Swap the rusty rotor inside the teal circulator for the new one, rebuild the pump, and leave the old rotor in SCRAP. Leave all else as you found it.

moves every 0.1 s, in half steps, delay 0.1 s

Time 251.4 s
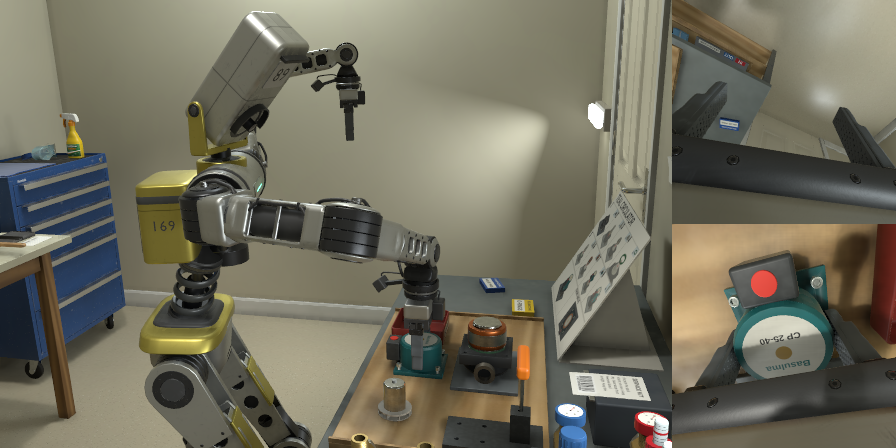C514 R535645543500600500529500596081e501563485 L508554695500600500502500600110e438514695

hold
hold
R500494500
R500466500
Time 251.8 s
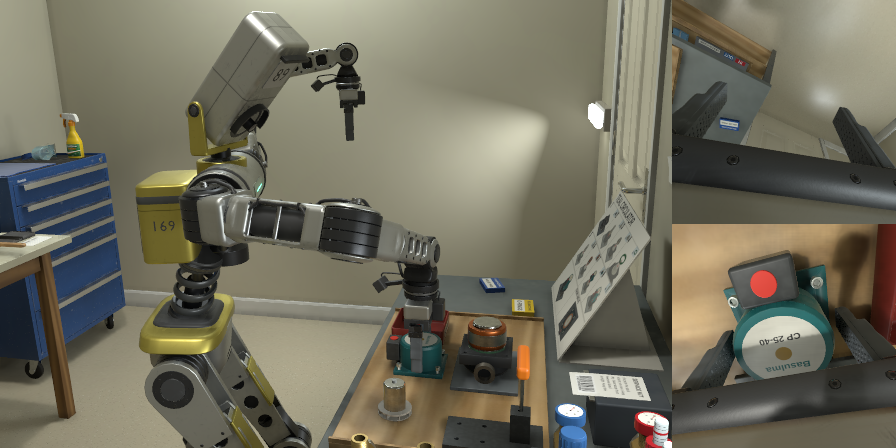C514 R535645543500600500529500596100e501563485 L508554695500600500502500600110e438514695

R500432500
R500410500
R504404498
R519412493
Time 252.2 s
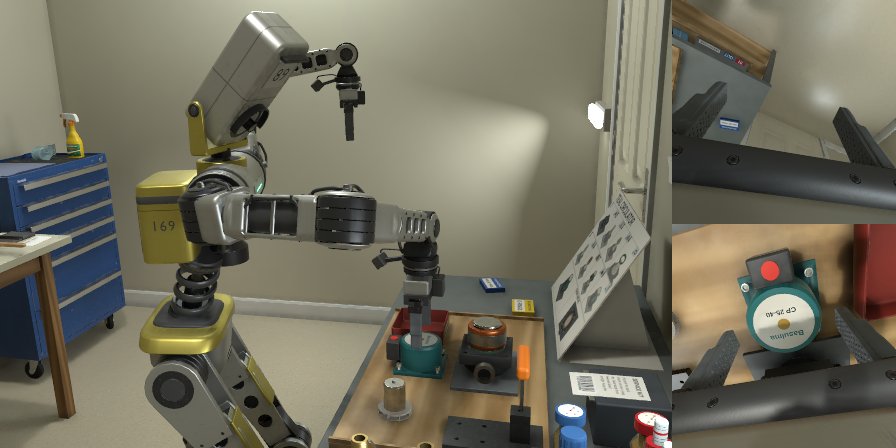C514 R535630543500600500529500596100e499558484 L508554695500600500502500600110e438514695

R540430487
R566458481e508478516
R584480476
R591490473
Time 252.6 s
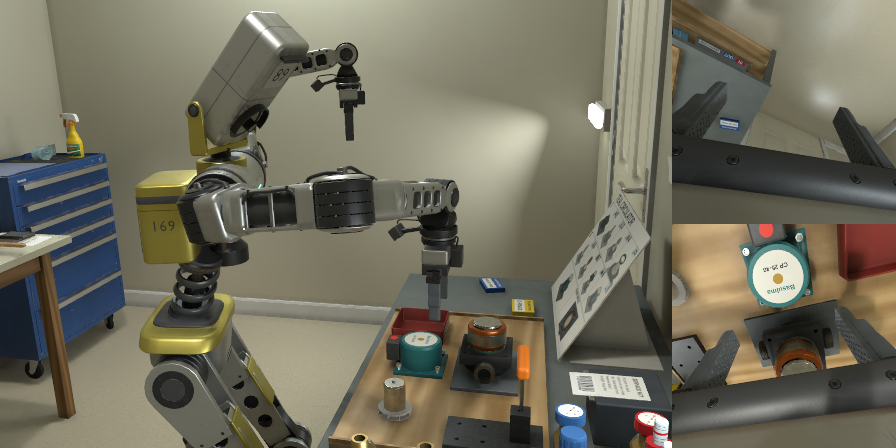C514 R545617540500600500529500596100e499551485 L508554695500600500502500600110e438514695

R587496473
R574518477499500498500
R556544483
R530558489
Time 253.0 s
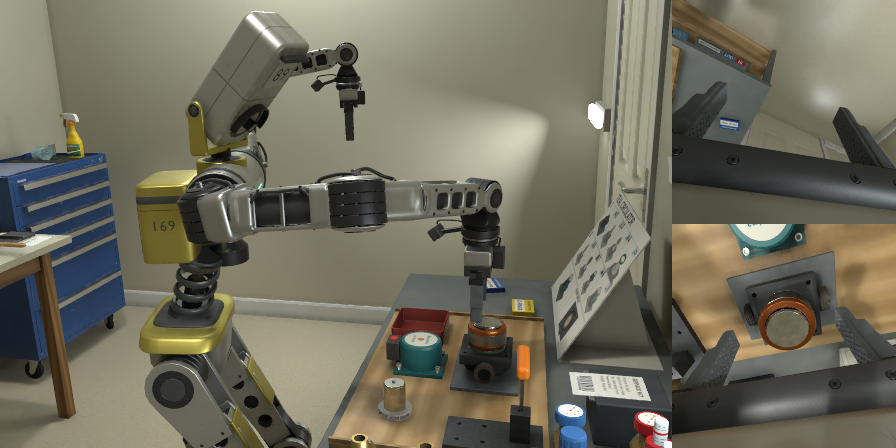C514 R562619535499600500529500596100e504553492 L508554695500600500502500600110e438514695

R512558497
R500548500
R498534501
R500518500
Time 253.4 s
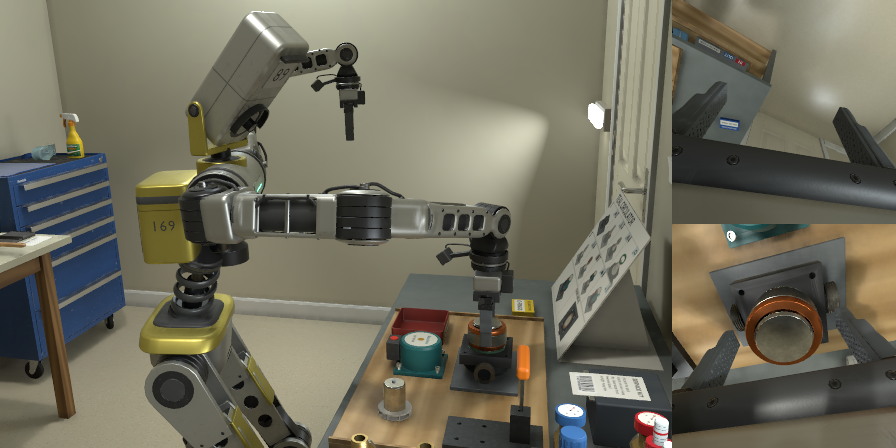C514 R565630534500600500529500596100e506560495 L508554695500600500502500600110e438514695

hold
hold
hold
R500500500500500500460
R500500500500500500460
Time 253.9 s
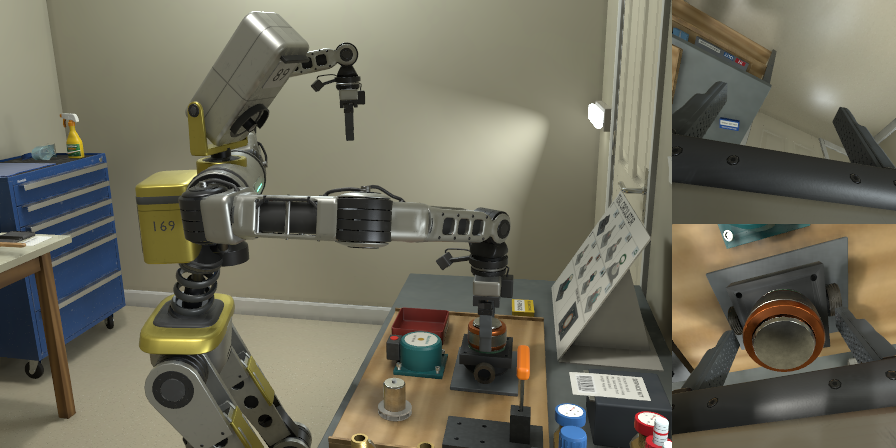C514 R565631534500600500529500596100e507561495 L508554695500600500502500600110e438514695

R500500500500500500460
R500500500500500500490
R500488500500500500490
R500468500500500500490
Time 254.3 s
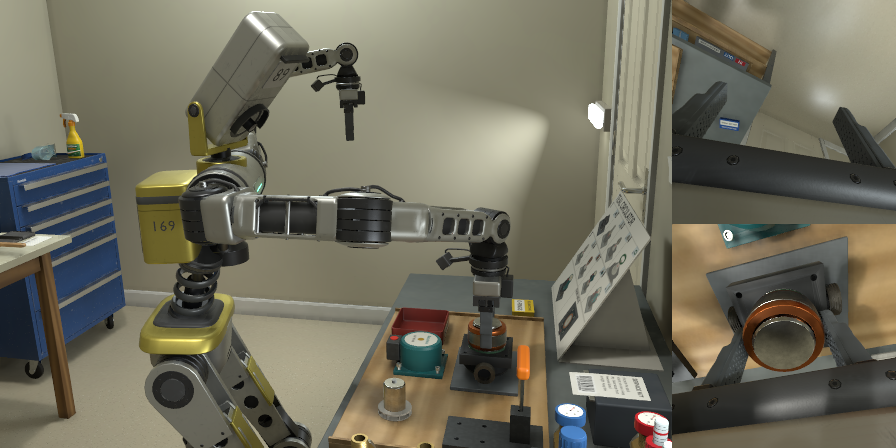C514 R565631534500600500529500596072e507561495 L508554695500600500502500600110e438514695

R500446500
R500430500
R500430518
R502438546
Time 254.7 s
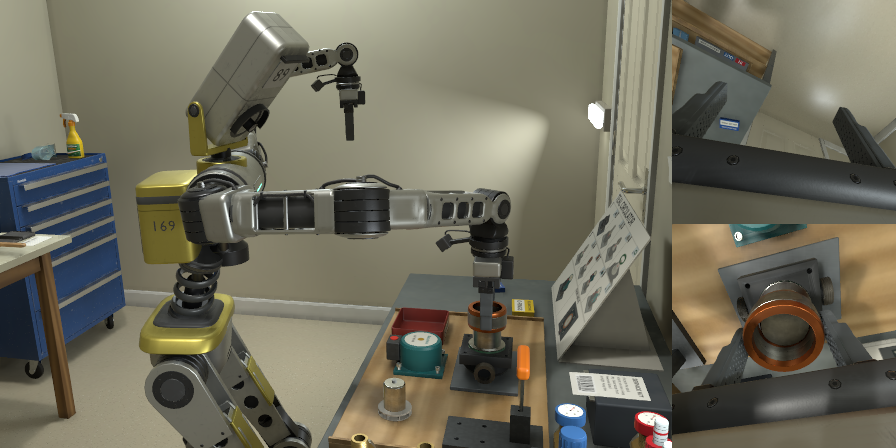C514 R565620534500600500529500596072e506557494 L509554695500600500502500600110e438514695

R503462574
R505490596e526490567
R504512607
R503518610
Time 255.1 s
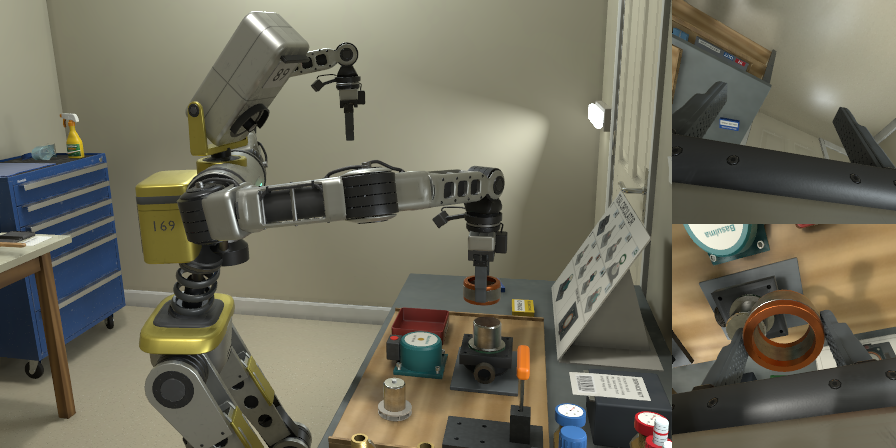C514 R566615551500600500529500596072e509553503 L509554695500600500502500600110e438514695

R502530599
R503548579
R501566548
R501570520
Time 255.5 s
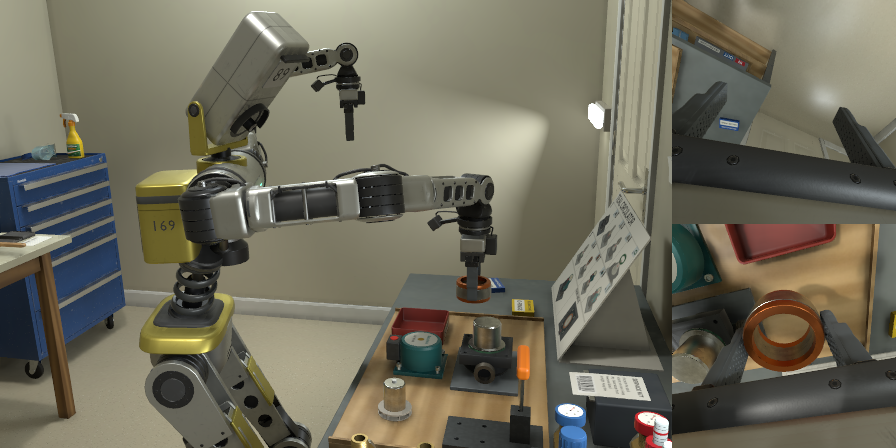C514 R566624570500600500529500596072e514557520 L509554695500600500502500600110e438514695

R501570502
R501568497
R500562500
R500552500
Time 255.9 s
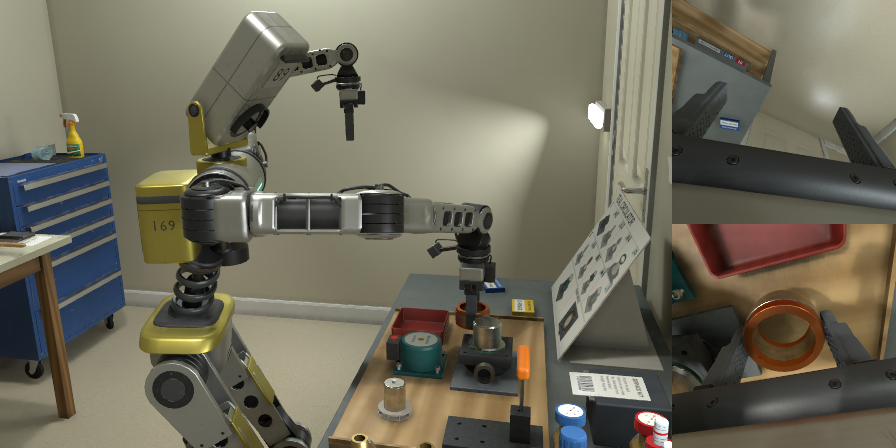C514 R566639571500600500529500596072e514566524 L509554695500600500502500600110e438514695

R499536498
R499520498
R500506500
hold
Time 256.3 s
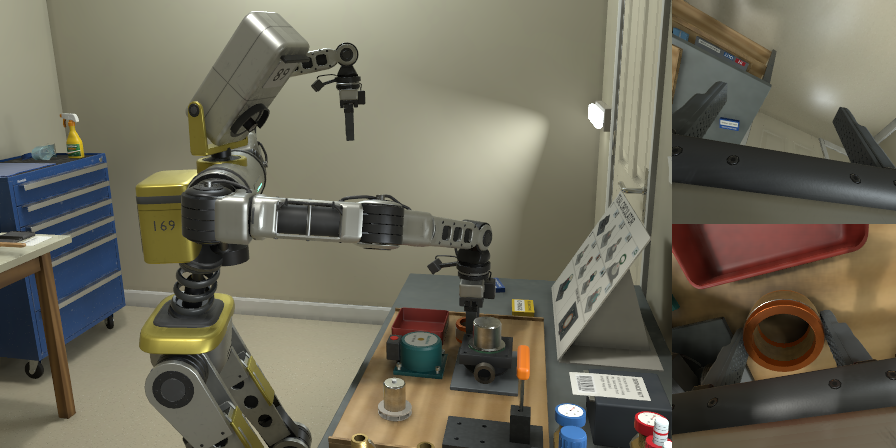C514 R566646571500600500529500596072e514571525 L509554695500600500502500600110e438514695

hold
R498502501500500500520
hold
R500502500
hold
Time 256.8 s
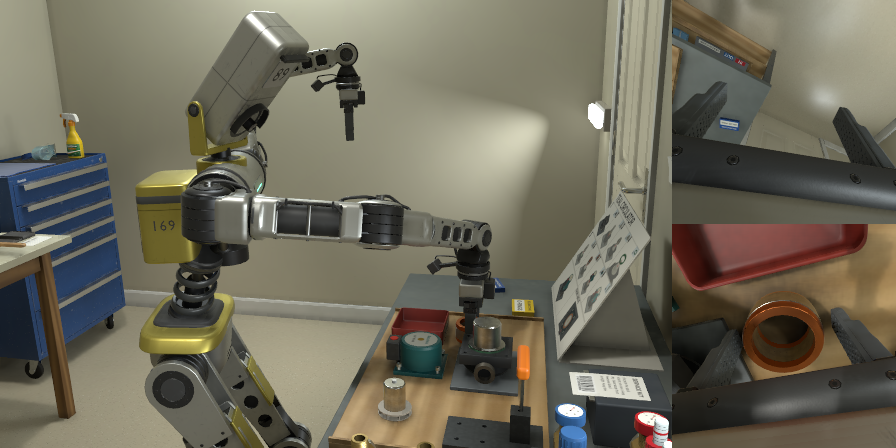C514 R566646571500600500529500596092e514571526 L508554695500600500502500600110e438514695

R500496500
R500468500
R500436500
R500414500
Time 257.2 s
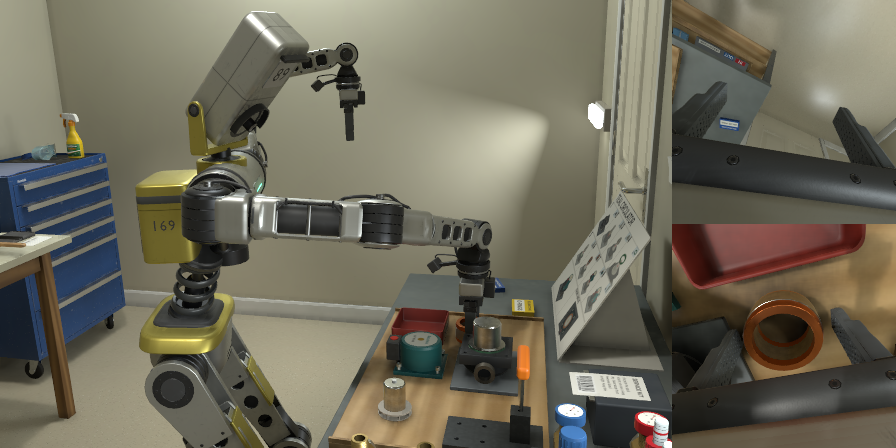C514 R566644571500600500529500596092e514570525 L509554695500600500502500600110e438514695

R500408496
R500414473
R496428446
R495452418e485464429
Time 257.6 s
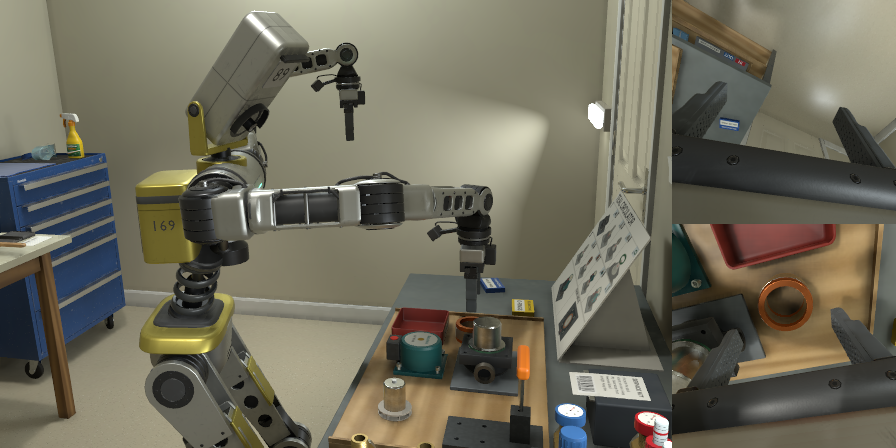C514 R566626569500600500529500596092e514560520 L508554695500600500502500600110e438514695

R496472402e479474421
R496482393
R496488393
R497510408
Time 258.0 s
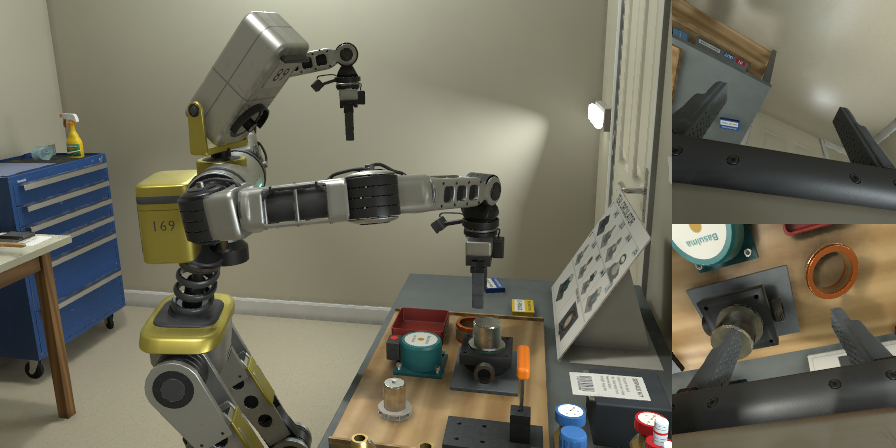C514 R565618549500600500529500596092e510554504 L508554695500600500502500600110e438514695

R498536428
R499552461
R500552487
R500542500
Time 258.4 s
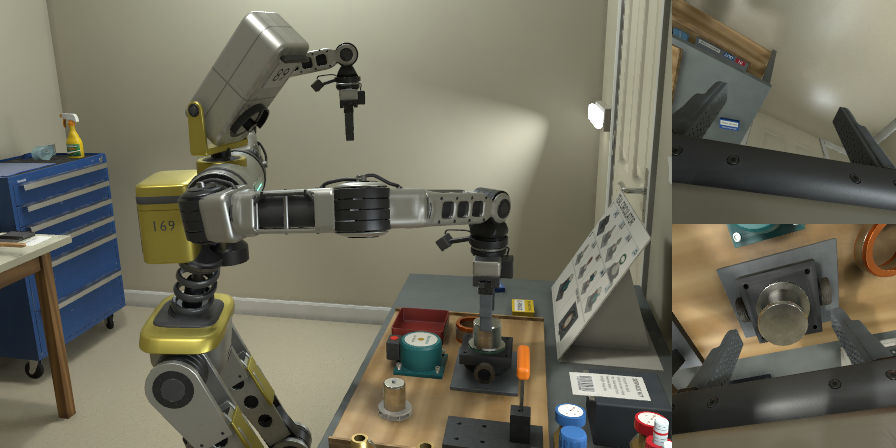C514 R565623534500600500529500596092e506557494 L508554695500600500502500600110e438514695

R499530503
R500516500
hold
hold
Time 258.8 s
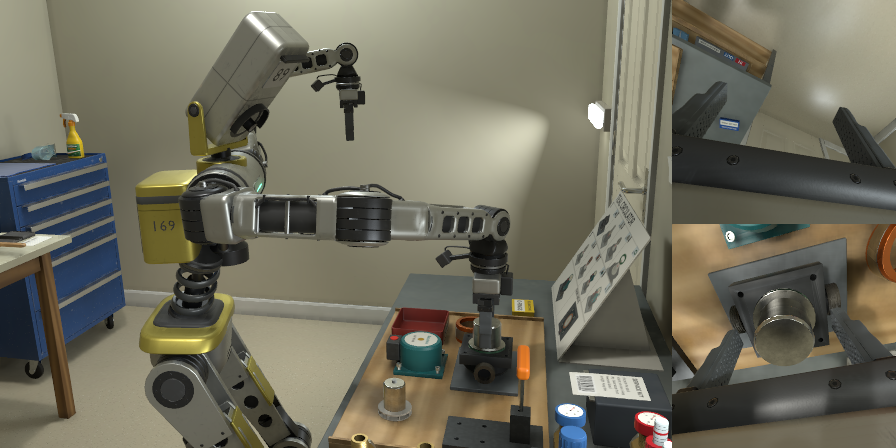C514 R565630534500600500529500596092e506560494 L508554695500600500502500600110e438514695

hold
R500500500500500500460
R500500500500500500460
R500500500500500500460
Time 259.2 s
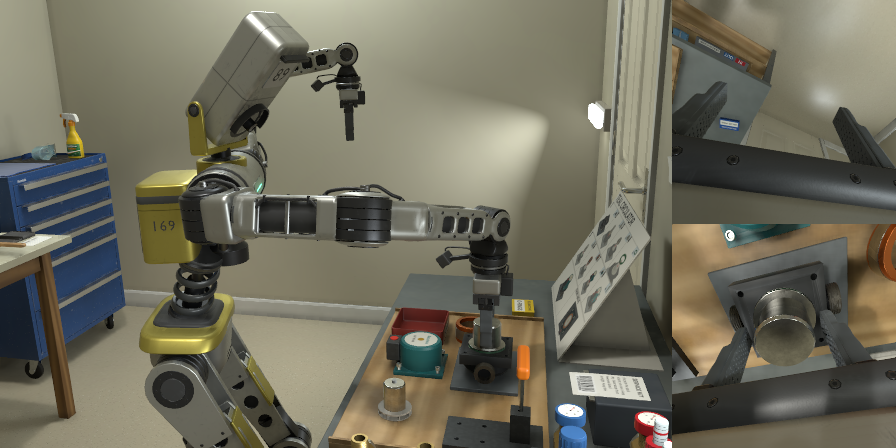C514 R565630534500600500529500596056e506560494 L508554695500600500502500600110e438514695

R500500500500500500490
R500500500500500500490
R500500500500500500490
R500490500
R500472500
R500452500
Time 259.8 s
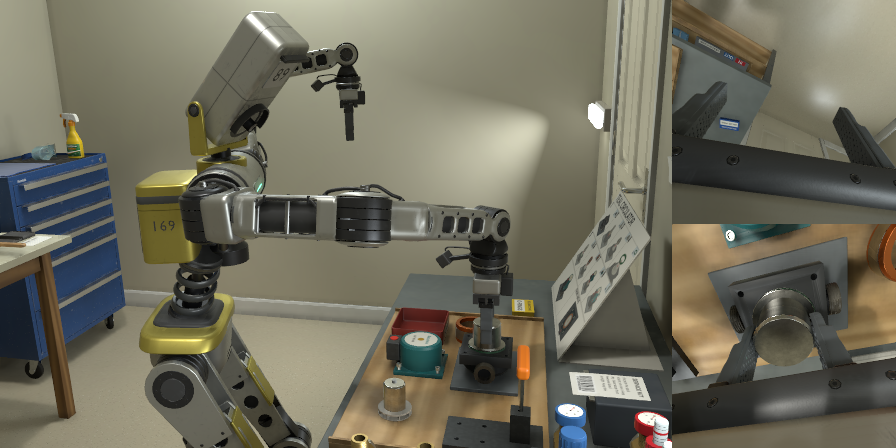C514 R565630534500600500529500596052e506560494 L508554695500600500502500600110e438514695

R500440500
R488438493
R464444477e473464462
R439464461
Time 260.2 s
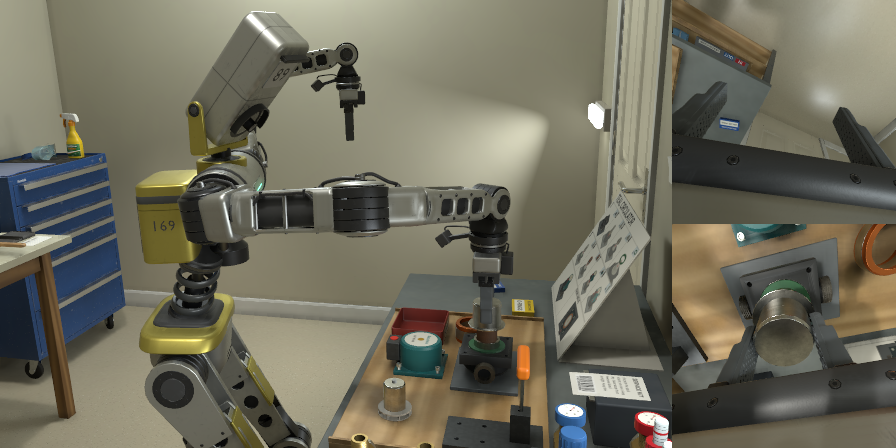C514 R564618533500600500529500596052e505555493 L509554695500600500502500600110e438514695

R422492449
R412514443
R408520440
R418530447
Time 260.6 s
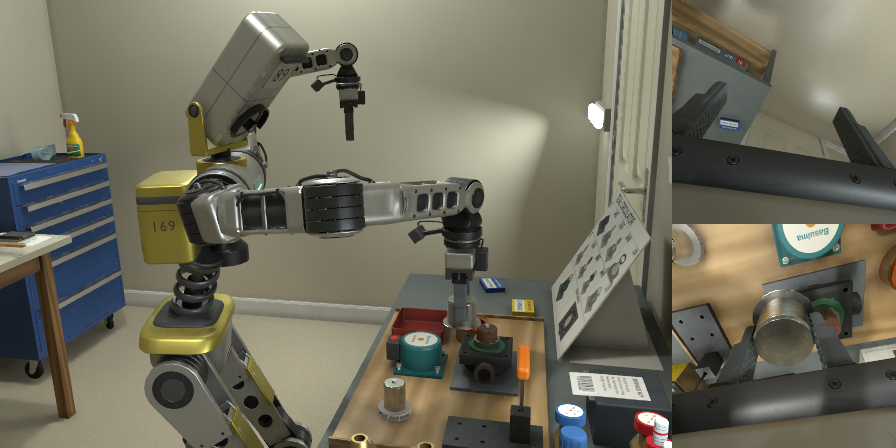C514 R549615523501600500529500596052e493552477 L508554695500600500502500600110e438514695

R437550457
R458568474
R481570489e495522494
R496568497e509516505
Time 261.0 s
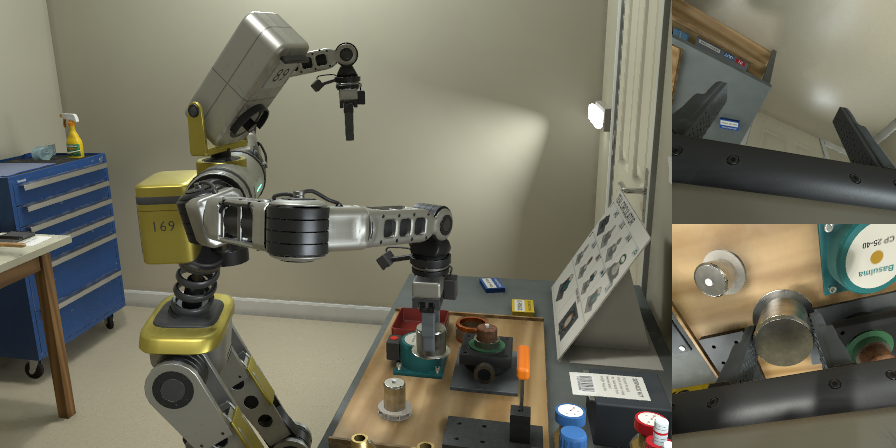C514 R535625514500600500529500596052e482557467 L508554695500600500502500600110e438514695

R500568500
R500562500
R500550500
R500536500
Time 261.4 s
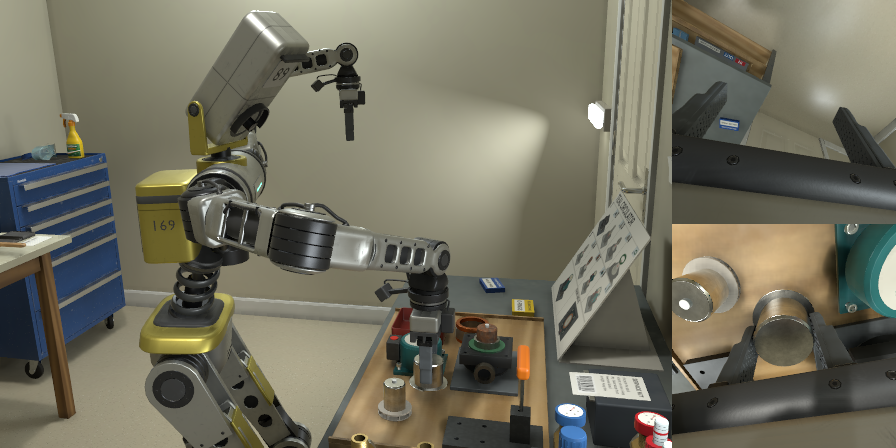C514 R534640514500600500529500596052e484561468 L508554695500600500502500600110e438513695

R500520500
R501508502
hold
hold
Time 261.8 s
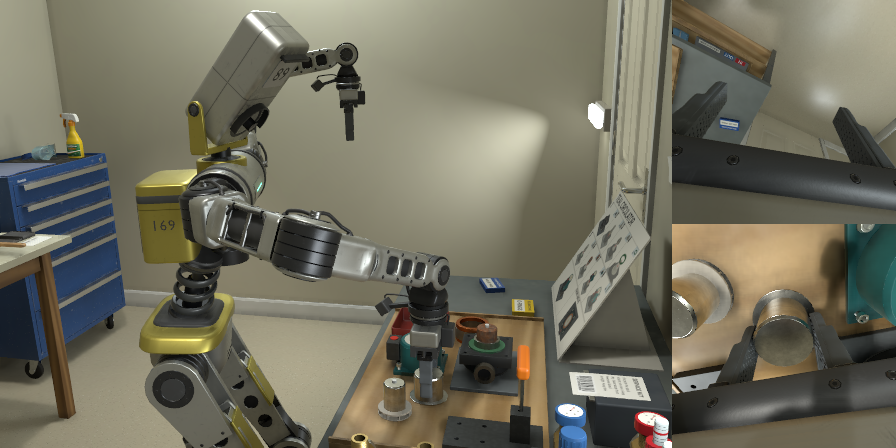C514 R534645514500600500529500596052e485563469 L508554695500600500502500600110e438513695

R500502500500500500520
hold
hold
hold
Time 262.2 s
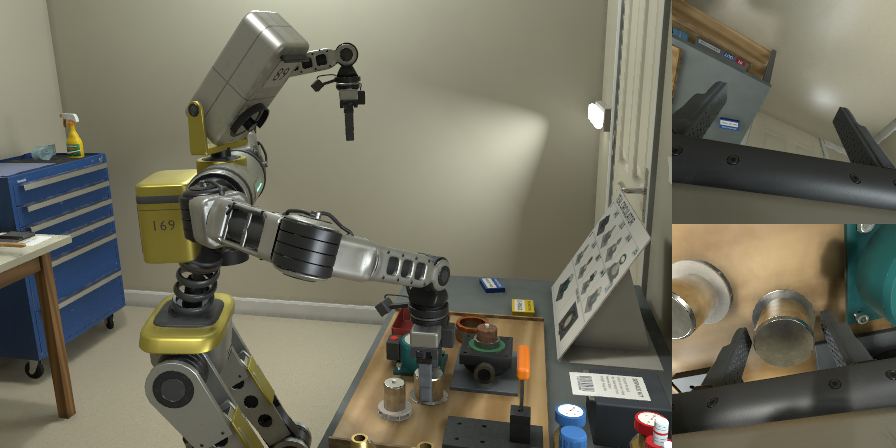C514 R534645514500600500529500596072e485563469 L508554695500600500502500600110e438513695

R500484500
R500460500
R502436499
R500422500
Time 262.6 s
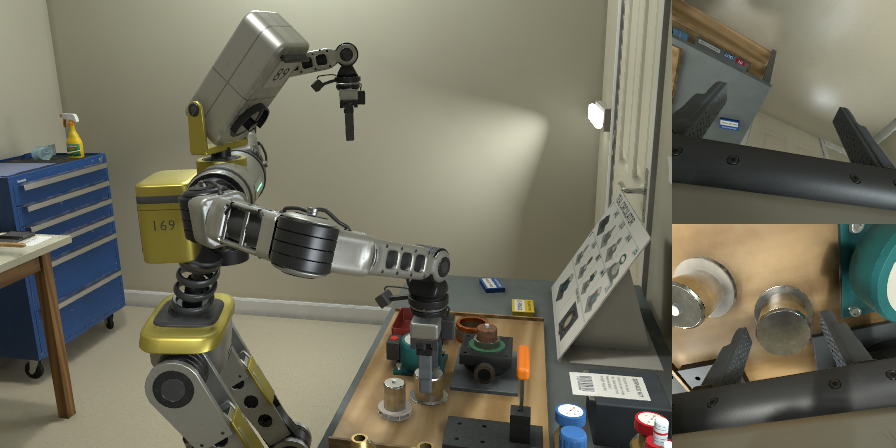C514 R534640514500600500529500596072e484562468 L508554695500600500502500600110e438513695

R511420508
R532424520e520466519
R556440537
R576462550
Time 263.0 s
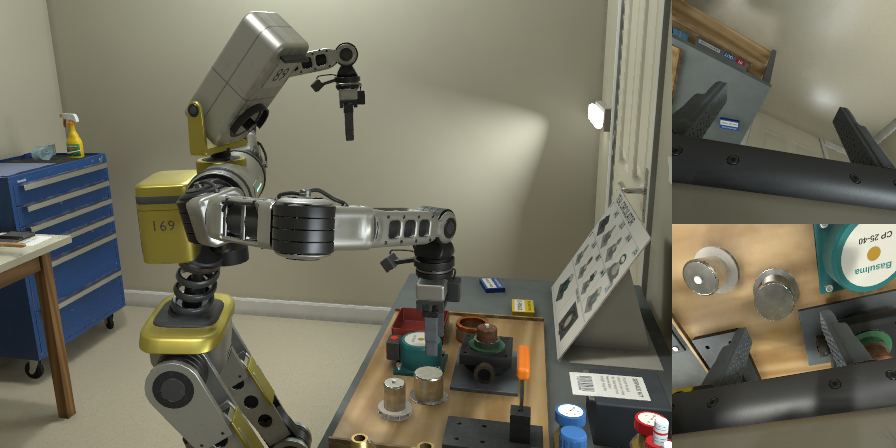C514 R539623517500600500529500596072e484556469 L508554695500600500502500600110e438514695

R586480558
R591486558
R582500553
R569526544
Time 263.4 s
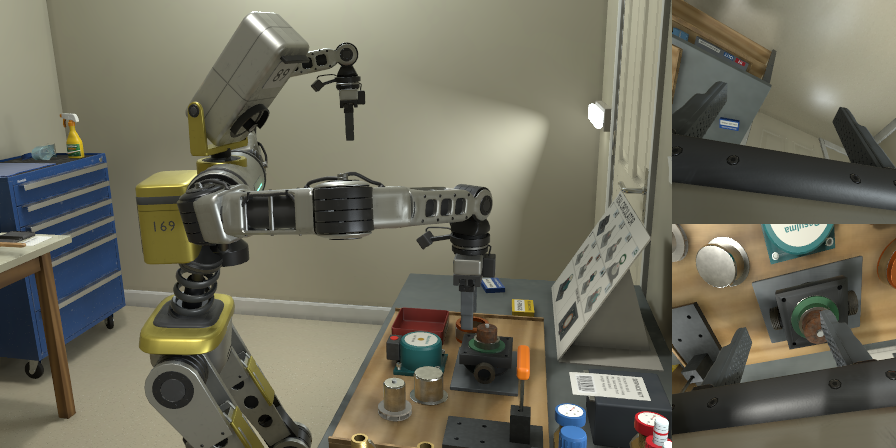C514 R557618529500600500529500596072e499553483 L508554695500600500502500600110e438514695

R545548529
R521562512
R505558502
R499546498
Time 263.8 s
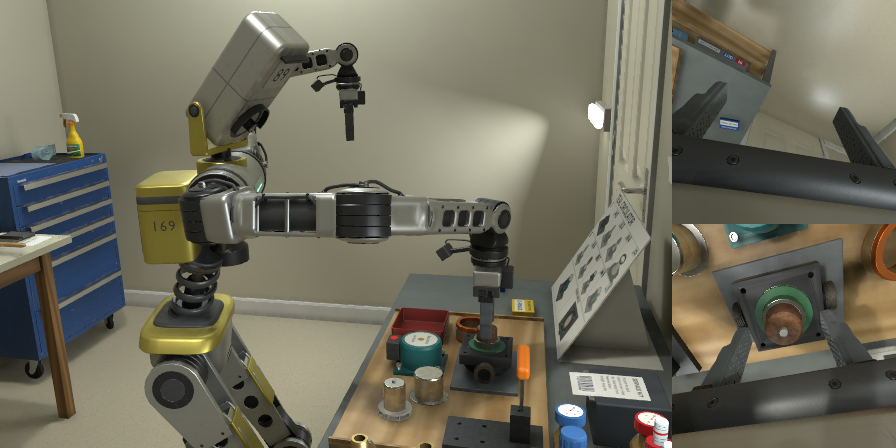C514 R565629534500600500529500596072e506559494 L508554695500600500502500600110e438514695

R499528498
R499514498
hold
hold
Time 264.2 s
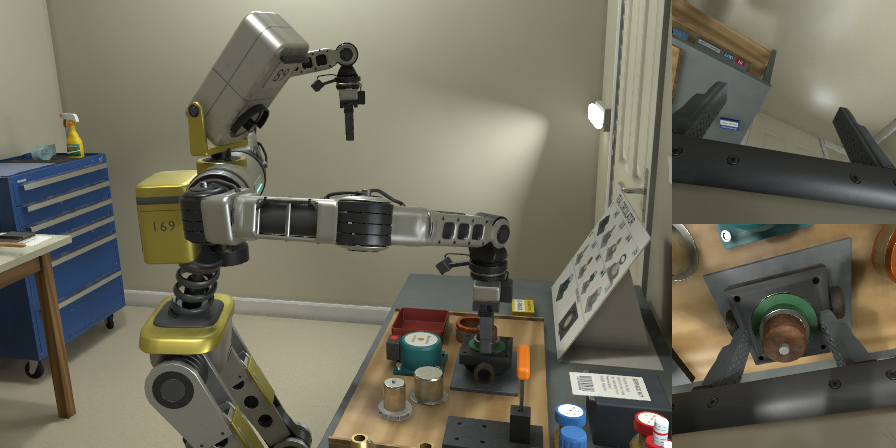C514 R565634534500600500529500596072e507562495 L508554695500600500502500600110e438514695

R500500500500500500460
R500500500500500500460
R500500500500500500460
R500500500500500500490
R500496500500500500490
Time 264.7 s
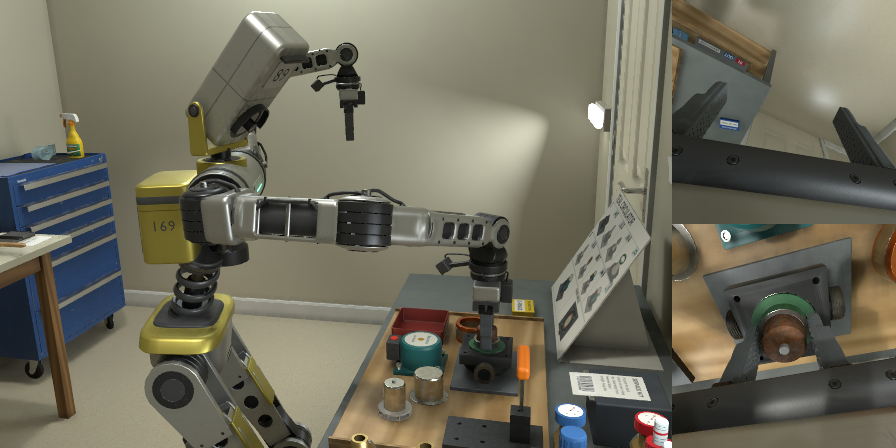C514 R565634534500600500529500596047e507562495 L508554695500600500502500600110e438514695

R500478500500500500490
R500456500
R500438500e496464497
R498430496
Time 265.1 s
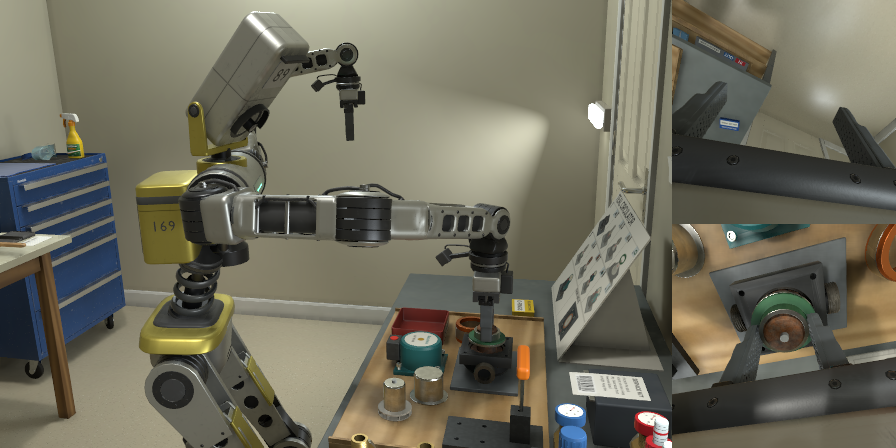C514 R565628534500600500529500596047e506560494 L508554695500600500502500600110e438514695

R489434477
R477448453
R465476428
R458502414
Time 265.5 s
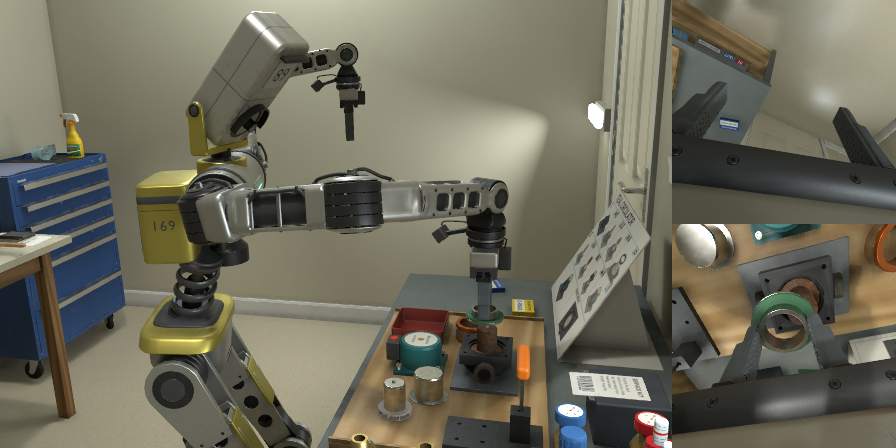C514 R562615527500600500529500596047e503553489 L508554695500600500502500600110e438514695

R455516408
R457520412
R464536426
R474558446
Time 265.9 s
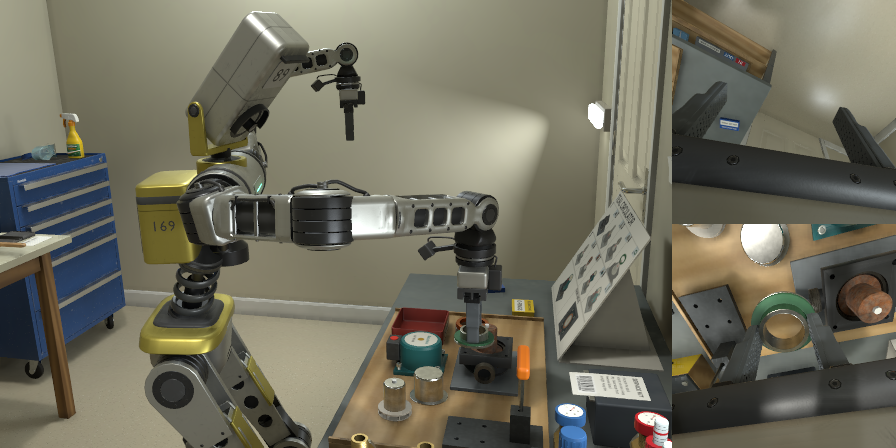C514 R553618510500600500529500596047e491554475 L508554695500600500502500600110e438514695

R486568471e487520486
R496570491e505520502
R500568500e510522506
R501568502
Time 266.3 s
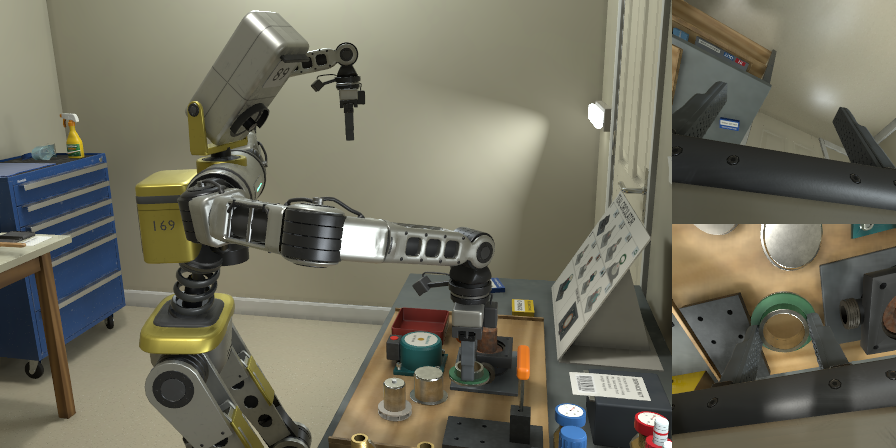C514 R550634503500600500529500596047e488559471 L508554695500600500502500600110e438513695

R500558500
R500544500
R500528500
R500514500
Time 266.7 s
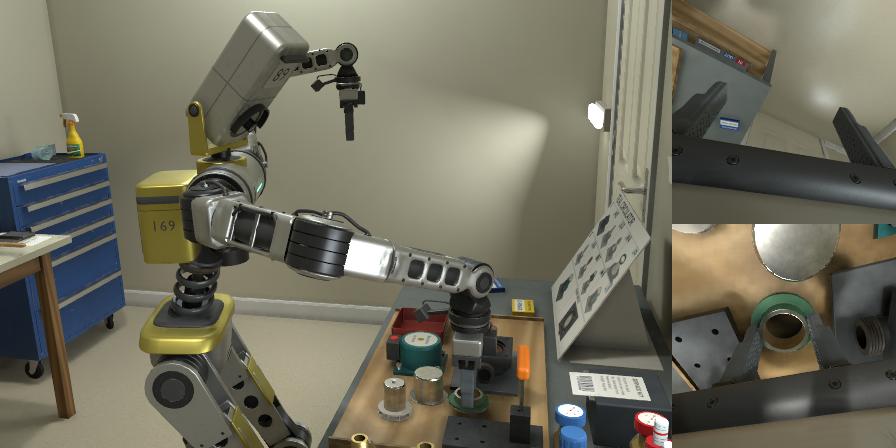C514 R550645503500600500529500596047e489564472 L508554695500600500502500600110e438514695

hold
R500500500
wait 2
R500502500500500500520
hold
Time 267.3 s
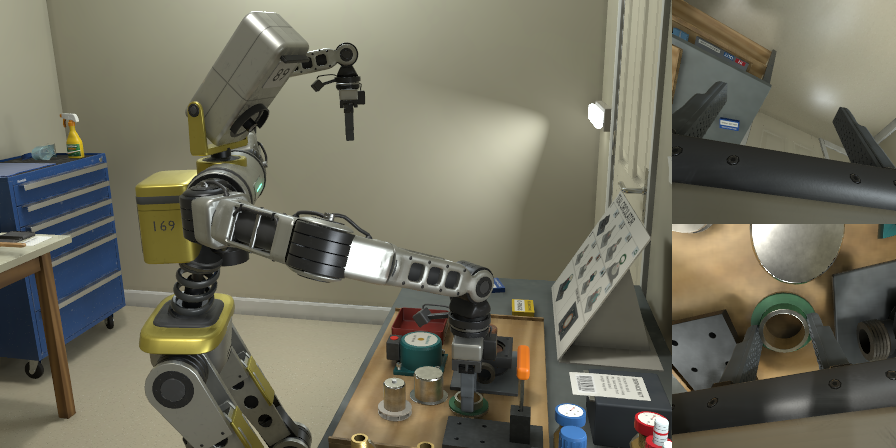C514 R550646503500600500529500596047e490565473 L508554695500600500502500600110e438514695

hold
hold
R500482500
R500452500
R500424500
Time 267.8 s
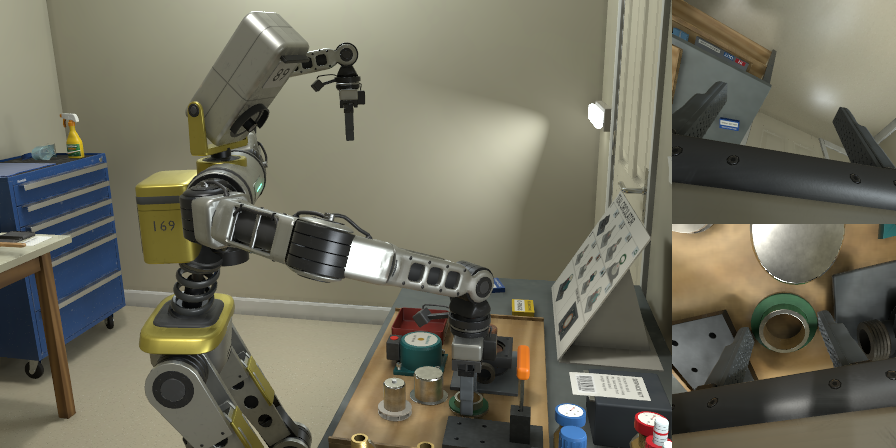C514 R550645503500600500529500596067e490565473 L508554695500600500502500600110e438514695

R500410500
R506412513
R516422532e518466518
R528442557e536468536
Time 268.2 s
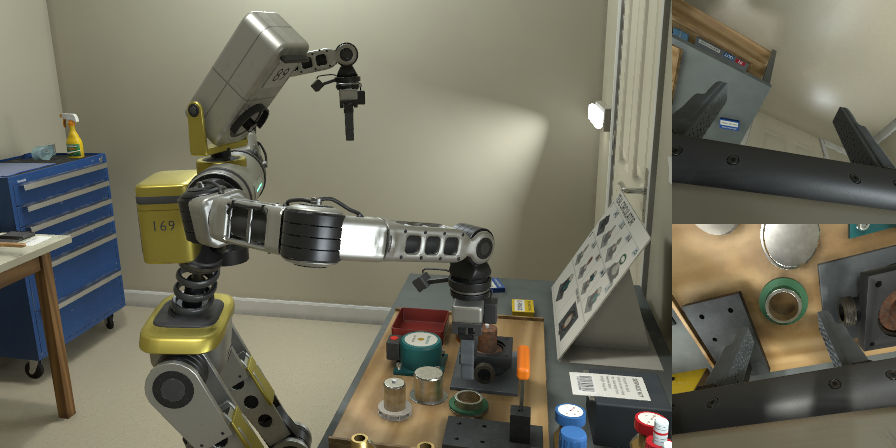C514 R550628504500600500529500596067e487558471 L508554695500600500502500600110e438514695

R538466577
R543482588
R545488592
R541502584
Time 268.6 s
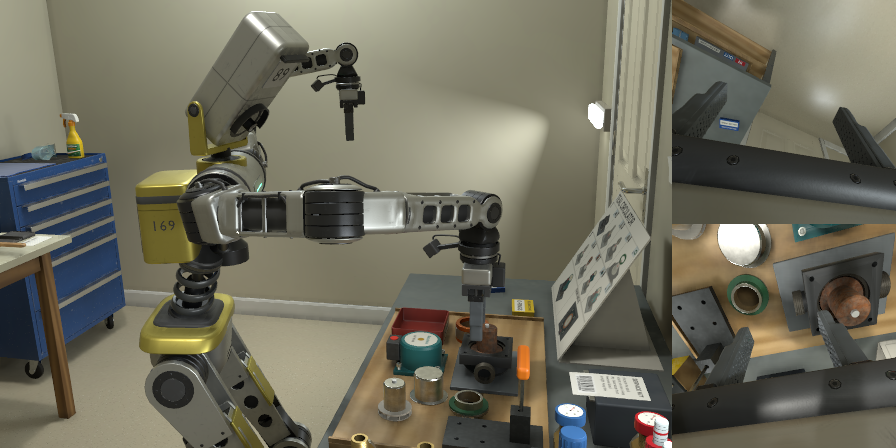C514 R557619519500600499529501596067e497554481 L508554695500600500502500600110e438514695

R534528570
R522546545
R510552520
R502546504
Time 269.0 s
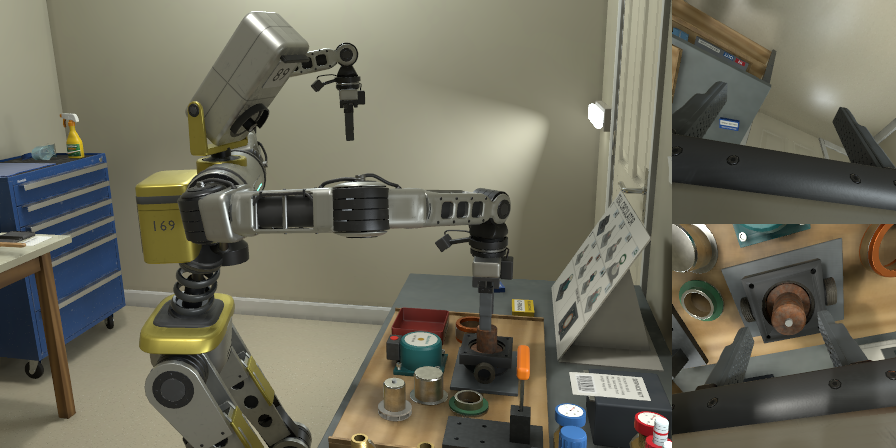C514 R564622533500600500529501596067e506557494 L508554695500600500502500600110e438514695

R499534498
R499520498
hold
R500502500
